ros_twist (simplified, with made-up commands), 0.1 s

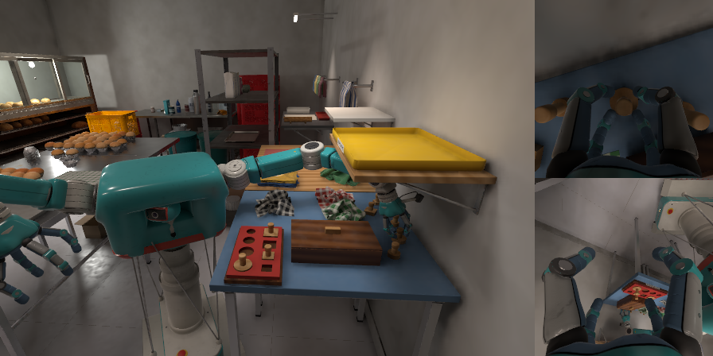R 497 -239 210, 7 42 -91, -72 65 24, 100, tips 0 -57 123, 56 0 123, 0 56 123, -56 0 123. L 511 708 40, 29 29 -91, 96 -5 29, 38, tips 0 26 123, 26 0 123, 0 -25 123, -26 0 123. Base. Camera 1055 -24 567, -85 37 -38, 41 91 -2

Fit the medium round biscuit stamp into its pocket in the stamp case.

right_twist: {linear: {x: 0.000, y: 0.000, z: 0.000}, angular: {x: 0.00, y: 0.00, z: 0.00}}
right_gripper: {position: 0.100}
right_thumb: {thumb_x: 0.000, thumb_y: 0.000, thumb_z: 0.000}
right_index: {index_x: 0.000, index_y: 0.000, index_z: 0.000}
right_middle: {middle_x: 0.000, middle_y: 0.000, middle_z: 0.000}
right_ring: {ring_x: 0.000, ring_y: 0.000, ring_z: 0.000}
left_twist: {linear: {x: 0.001, y: 0.001, z: -0.010}, angular: {x: -0.11, y: 0.05, z: 0.03}}
left_gripper: {position: 0.037}
left_thumb: {thumb_x: 0.000, thumb_y: 0.000, thumb_z: 0.000}
left_index: {index_x: 0.000, index_y: 0.000, index_z: 0.000}
left_middle: {middle_x: 0.000, middle_y: 0.000, middle_z: 0.000}
left_ring: {ring_x: 0.000, ring_y: 0.000, ring_z: 0.000}
cmd_vel: {linear: {x: 0.000, y: 0.000}, angular: {z: 0.00}}
